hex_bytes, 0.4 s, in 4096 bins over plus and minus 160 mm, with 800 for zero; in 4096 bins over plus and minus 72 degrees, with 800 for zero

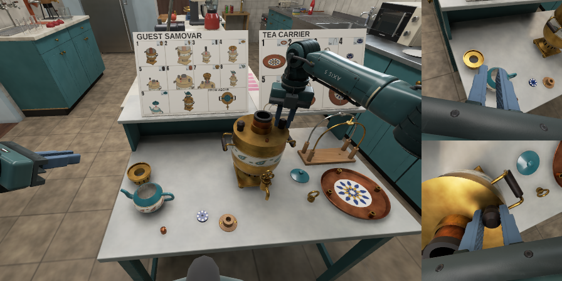R 228 356 509, 0 100 1, 96 0 -29, 24. L -306 300 299, 36 58 73, 90 0 -44, 14. Base. Camera 1348, 0 64 76, 100 0 0

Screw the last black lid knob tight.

8067FF7F57ED804CE2E25800800800800800800DFA800800800
